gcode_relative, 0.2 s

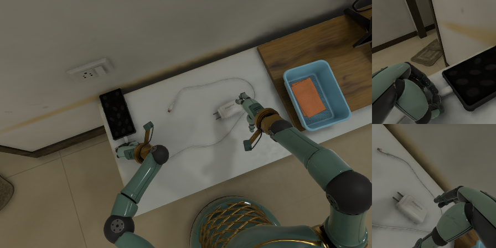R 440 -136 98, 0 0 -100, 100 0 0, 81, tips 13 -10 103, 18 89 104, 3 90 105. L 506 246 0, 47 0 -88, 0 -100 0, 0, tips 14 -32 90, 16 -43 92, 6 -37 53. Camera 306 102 917, 20 -7 -98, -36 -93 -1

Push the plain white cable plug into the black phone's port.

T1 G91 G1 X0.0 Y0.1 Z0.0
T2 G91 G1 X0.0 Y0.6 Z0.0 A0.0 B0.0 C0.0 S0.2
T2 M100 (thumb) 0.0 -0.8 -1.3
